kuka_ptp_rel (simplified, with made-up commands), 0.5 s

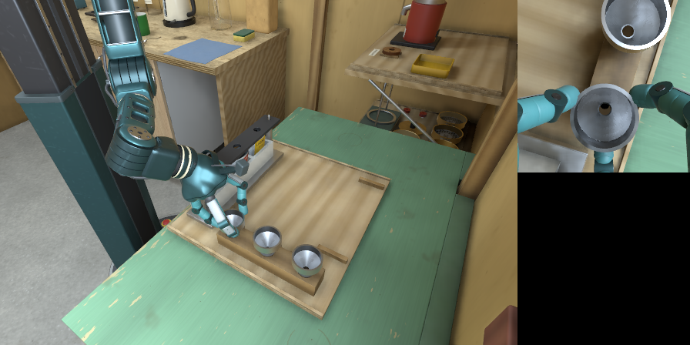R joints 72 15 80 56 -101 63, 334 -341 81, 39 -11 -91, -66 -72 -20, 49, tips 0 -32 152, 29 17 152, -29 17 152. Torso joints 776. Base. Camera 415 -757 560, -4 76 -64, 100 2 -3

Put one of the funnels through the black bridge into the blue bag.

PTP_REL {A1 0.00, A2 0.06, A3 7.91, A4 1.59, A5 -4.43, A6 6.81}
GRIP(34.6)
SET_thumb({thumb_x 0.0, thumb_y -1.5, thumb_z 1.0})
SET_index({index_x 1.9, index_y 1.4, index_z 1.6})
SET_middle({middle_x -0.9, middle_y 1.4, middle_z 0.6})
